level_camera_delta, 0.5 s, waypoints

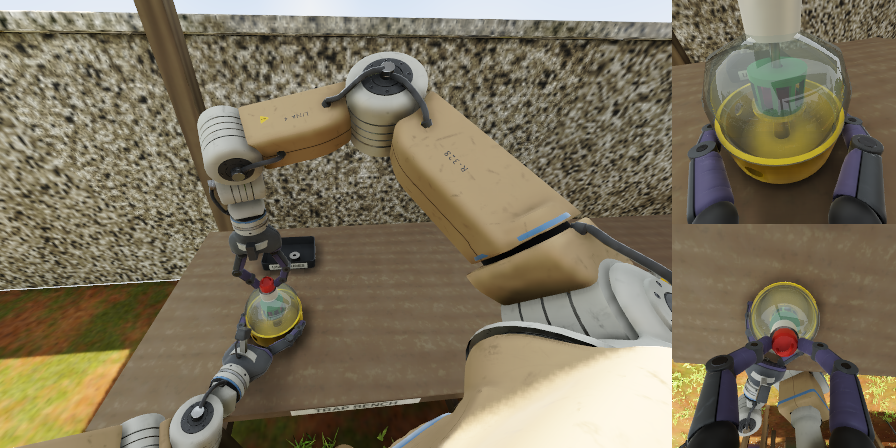R -150 382 324, 0 100 0, 99 0 12, 25, tips 0 -20 145, 0 21 146. L -148 505 312, 23 29 93, 97 0 -24, 126, tips 0 67 147, 0 -76 146. Base. Head -41 35. Camera 542, 0 58 82, 100 0 0

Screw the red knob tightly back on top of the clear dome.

R500499500500630499485t500515494i500478491 L500500500500500500485t500483503i500525507
